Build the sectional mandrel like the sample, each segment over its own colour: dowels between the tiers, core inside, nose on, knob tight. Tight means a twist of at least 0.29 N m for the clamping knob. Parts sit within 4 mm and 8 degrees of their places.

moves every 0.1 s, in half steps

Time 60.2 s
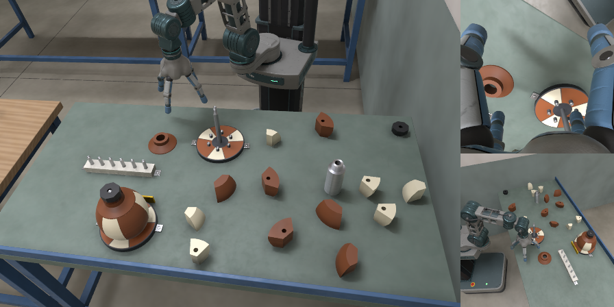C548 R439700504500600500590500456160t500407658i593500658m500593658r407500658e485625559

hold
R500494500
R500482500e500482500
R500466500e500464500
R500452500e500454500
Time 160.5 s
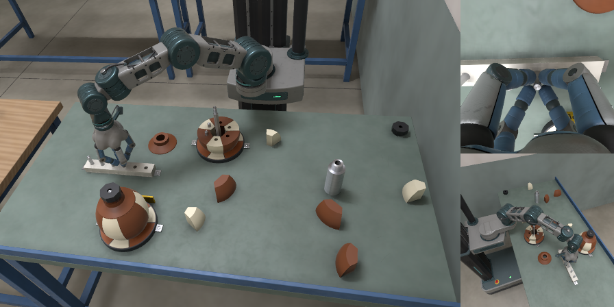C548 R389719445500600500556500417012t500485657i515500657m500516657r484500657e451640480

Rt500504500i495500500m500495500r504500500
Rt500505500i495500500m500495500r504500500
Rt500499500i501500500m500501500r502500501
Rt500503497i494500496m500494496r505500497
Rt500507495i488500493m500488493r510500494
hold
Rt500506497i489500495
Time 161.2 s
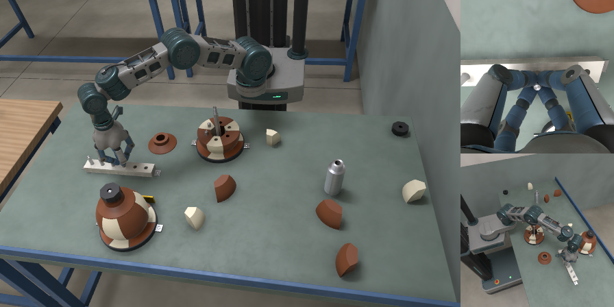C548 R389719445500600500556500417007t500487656i513500657m500513657r487500657e451640480

R500490500i490500495m500490495
R500476500
R506460503
R517446511
R541440526
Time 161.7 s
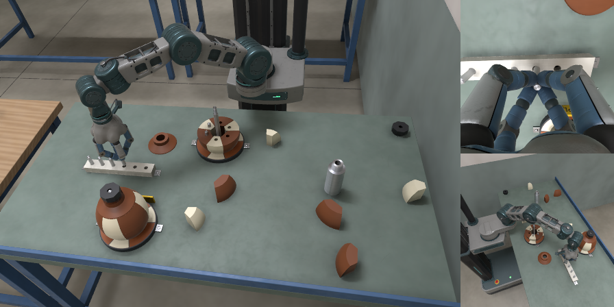C548 R391711446499600500556500417007t500487656i513500657m500513657r487500657e454636481

R566438537
R585442547502498499500
R592448553t500507497i488500494m500487494r511500494e596446535
R596454555502498499500t500508496i486500492m500486492r513500493
R599458558t500509496i485500492m500485492
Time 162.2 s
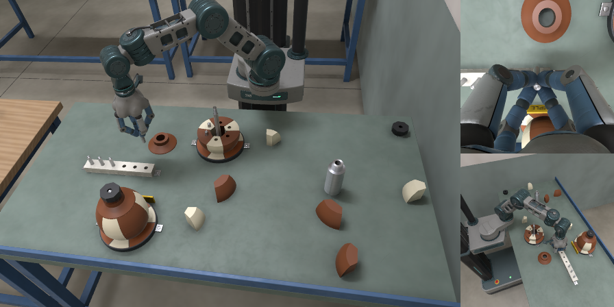C548 R412697458499600499557500418007t500487657i513500657m500513657r487500657e477621490

R601464557
R601470557501498497500r513500492
R605476555i486500492
R607482556
R606488554504498498500
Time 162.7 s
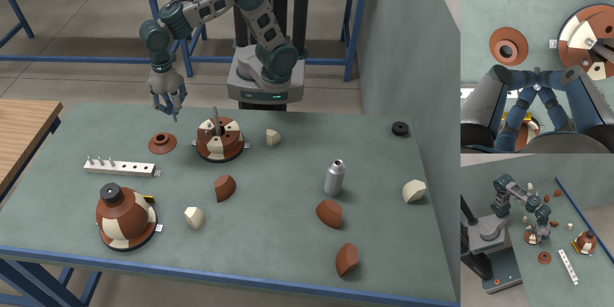C548 R440689473499600499558499419007t500487657i512500657m500513657r487500656e504609503

R608496553
R609506546502498499500
R607518538
R592532523
R571544505
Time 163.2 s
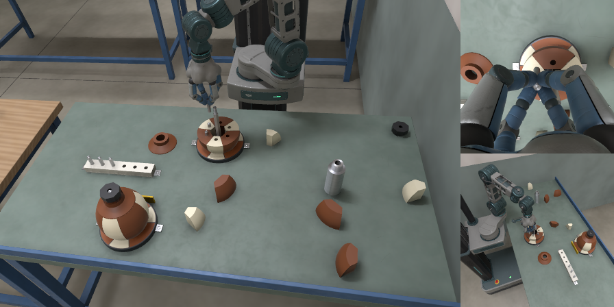C548 R467692484499600499559500419007t500487657i512500657m500513657r487500656e529605516

R544544490
R521536480
R507524483
R500510491
hold
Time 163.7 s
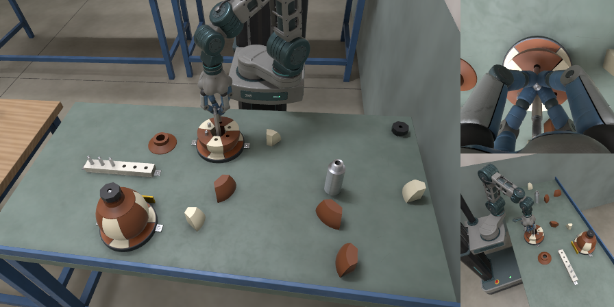C548 R473701481500600500559500419007t500487657i512500657m500513657r487500656e529605516

hold
hold
R500502500500498500500
R500506500
R498510501
R498510501
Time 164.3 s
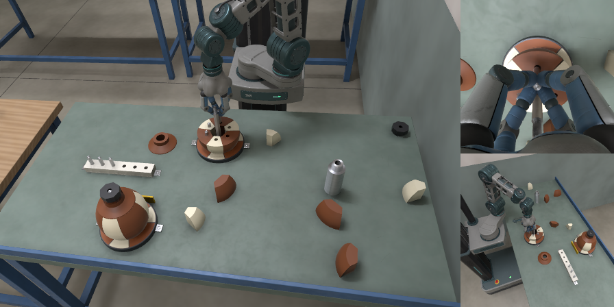C548 R473702481500600500560500420007t500487657i512500657m500513657r487500656e528605515

R500510500
R500510500
R500512500
R500512500
R500510500
